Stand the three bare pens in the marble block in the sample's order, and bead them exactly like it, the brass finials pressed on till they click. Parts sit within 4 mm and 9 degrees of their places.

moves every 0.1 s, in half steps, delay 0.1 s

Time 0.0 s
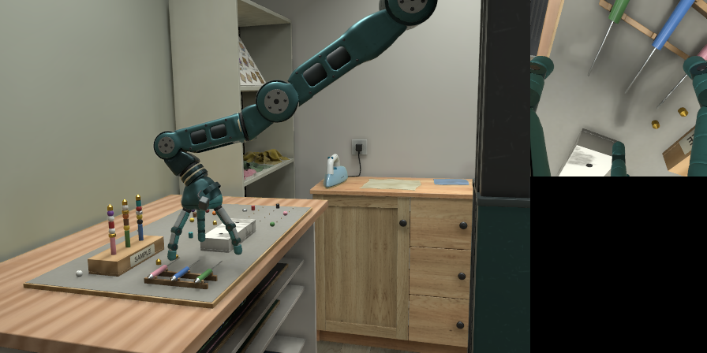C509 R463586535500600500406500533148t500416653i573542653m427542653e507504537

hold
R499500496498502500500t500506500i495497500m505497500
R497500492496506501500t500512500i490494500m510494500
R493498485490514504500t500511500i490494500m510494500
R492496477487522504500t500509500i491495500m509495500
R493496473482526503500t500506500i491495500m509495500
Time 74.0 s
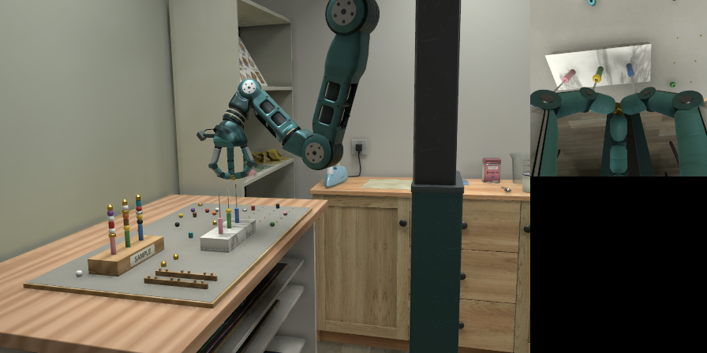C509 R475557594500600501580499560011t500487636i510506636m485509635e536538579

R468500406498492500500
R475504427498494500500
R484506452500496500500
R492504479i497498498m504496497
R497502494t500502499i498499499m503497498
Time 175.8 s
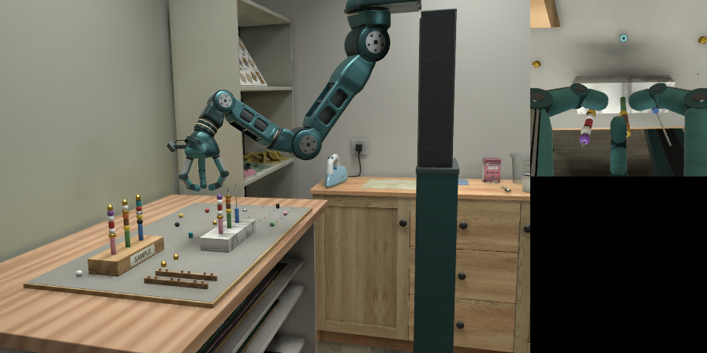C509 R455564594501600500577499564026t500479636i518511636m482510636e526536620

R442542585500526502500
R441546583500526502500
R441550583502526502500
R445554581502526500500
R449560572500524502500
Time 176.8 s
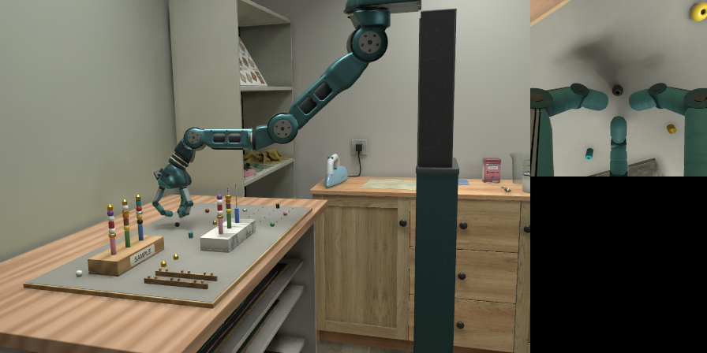C509 R430591630501600500596499528026t500479636i518511636m482510636e512525634

hold
hold
R500512498
R500524498
R500530498
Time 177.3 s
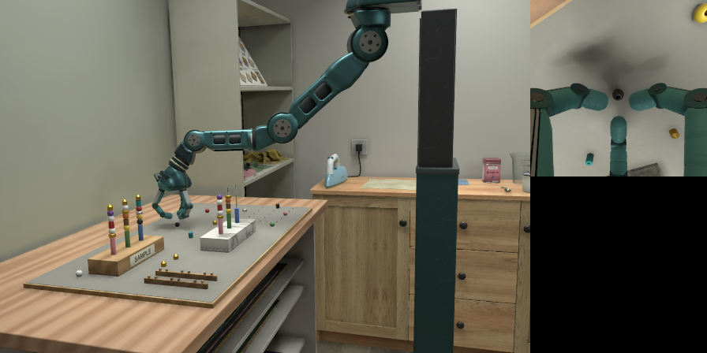C509 R430592630500600500596500527026t500479636i518511636m482510636e512525634

R500528500
R500520500
R500514500
hold
R500502500
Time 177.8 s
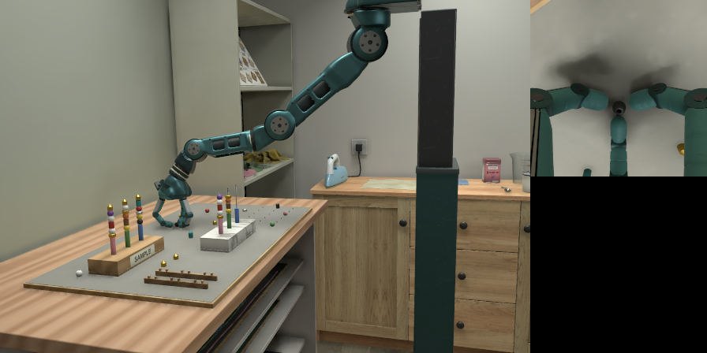C509 R430599630500600500596500527026t500479636i518511636m482510636e510523634

Rt500503500i498499500m502499500
Rt500505500i496498500m504498500
hold
Rt500504500i496498500m504498500
Rt500503500i496498500m504498500
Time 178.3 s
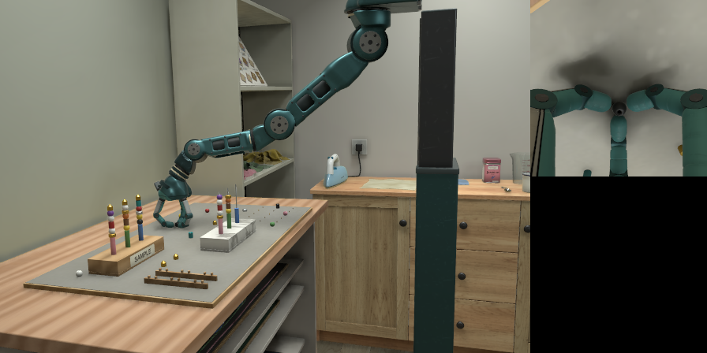C509 R430599630500600500596500527019t500483636i516509636m484509636e510522634

Rt500503501i496498501m504498501
Rt500503500i496498500m504498500
Rt500499500i499500500m501500500
Rt500501498i497498497m503498497
Rt500503497i495497496m505497496
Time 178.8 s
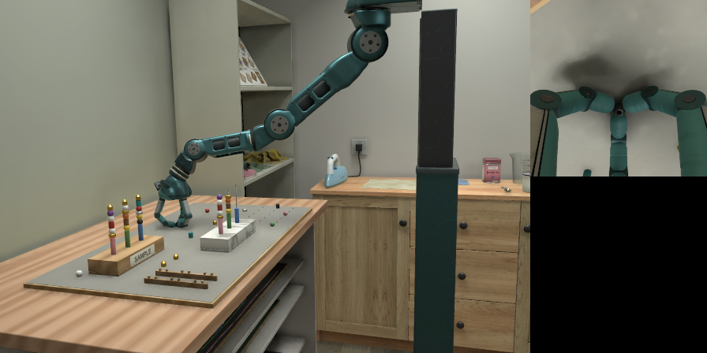C509 R430599630500600500596500527012t500485636i512507637m488507637e510522634

Rt500505497i494496495m506496495
Rt500504498
hold
Rm505497497
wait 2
R500492500
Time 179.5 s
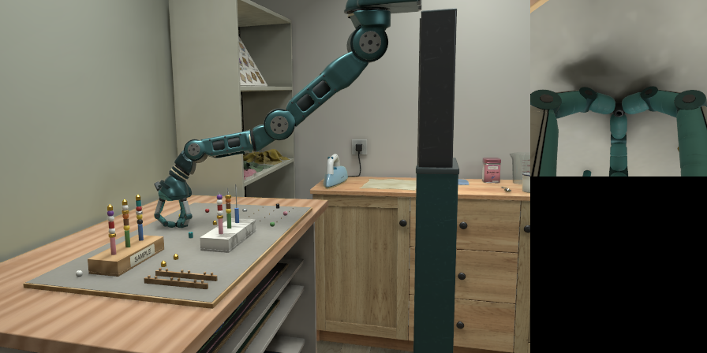C509 R430599630500600500596500527010t500487635i512507635m489506635e510523634

R502484500
R508468497500496500500
R518452489500494500500
R540436475500488500500
R563430463500482500500
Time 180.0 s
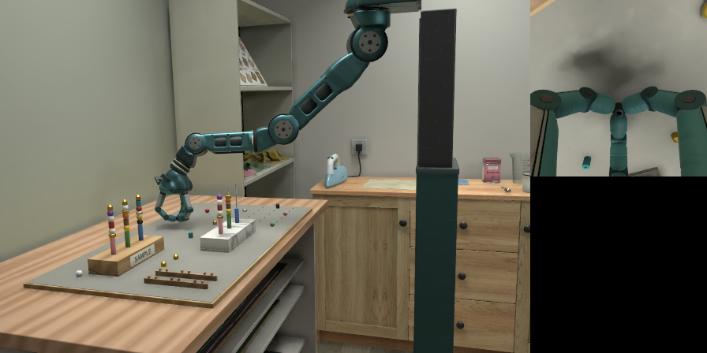C509 R431592629500600500596500530010t500487635i512507635m489506635e514527633

R574428457500480500500
R577432454500480498500
R579434454500478498500
R581436453500478498500
R581438453500478498500
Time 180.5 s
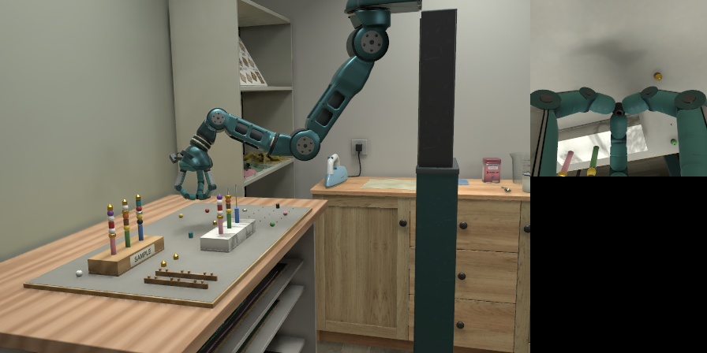C509 R450574618499600500589501546010t500487635i512507635m489506635e529539630

R583442451499478496500
R583446449499478496500
R579454452500482498500
R562468461500486498500
R542484474500490498500
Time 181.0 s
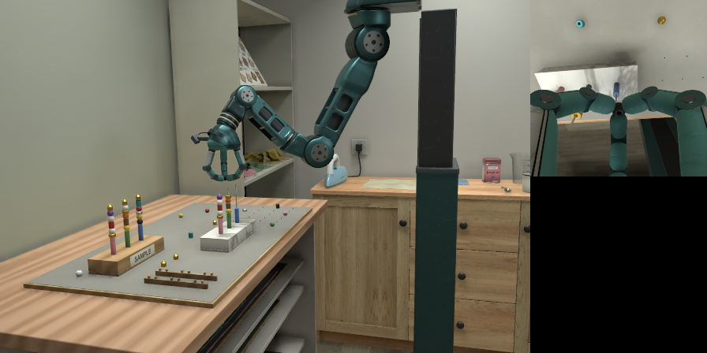C509 R472559605499600500579501562010t500487635i512507635m489506635e537543625

R518494487
R505500495
R500500500500500498500
hold
R498500500
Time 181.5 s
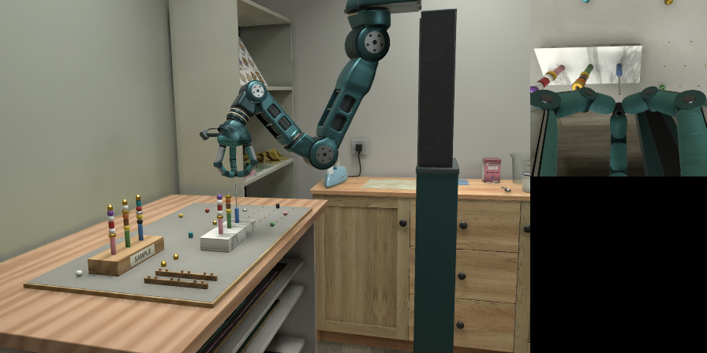C509 R478557602500600500576500565010t500487635i512507635m489506635e539544624

R498502500
R498514502
R501526504
R500528502
R500528500
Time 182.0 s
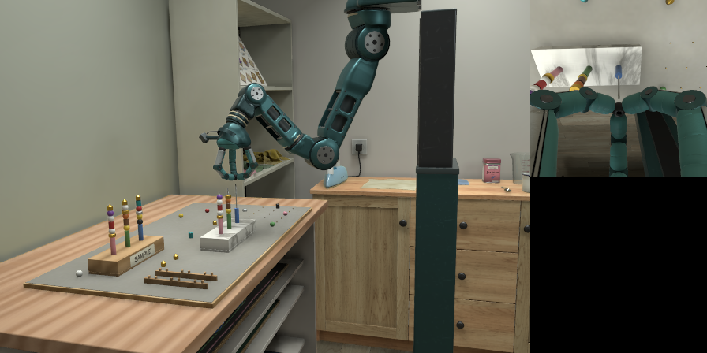C509 R478560602500600500576500565010t500487635i512507635m489506635e540545625

R500536500
R500548500
R498562500
R500568500
R500554500
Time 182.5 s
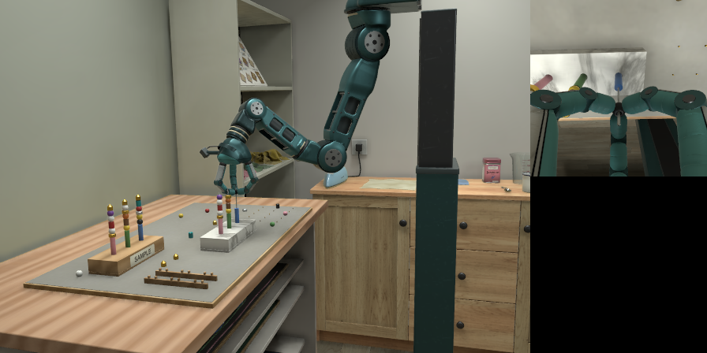C509 R477571602500600500576499565010t500487635i512507635m489506635e546547626

R500532500t500502499i496497498m504497498
R500514500t500501499i499499499m501499499
Rt500499500i501500500m499500500
Rt500499500m499501500
Rt500498500i501501500m498501500
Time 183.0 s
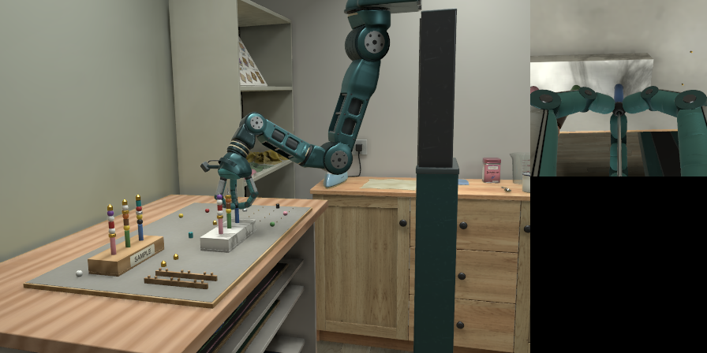C509 R477580602500600500576500565011t500486635i512507636m488507636e550548627

Rt500497500i502501500
Rt500495500i505503500m495503500
Rt500495500
hold
Rt500498501
